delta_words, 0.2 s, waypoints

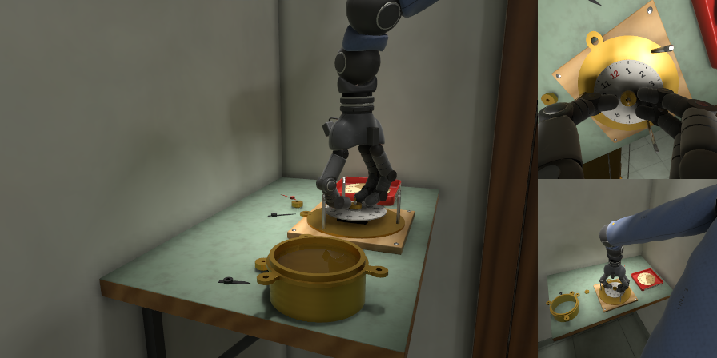R 157 234 732, 0 100 0, 87 0 50, 26, tips 0 -25 158, 15 24 160, -15 24 160. Base. Camera 279, -1 23 97, 100 3 0

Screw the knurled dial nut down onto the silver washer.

R away 1 ccw 26 open 1t500501500i500500500m500499500 B500500500
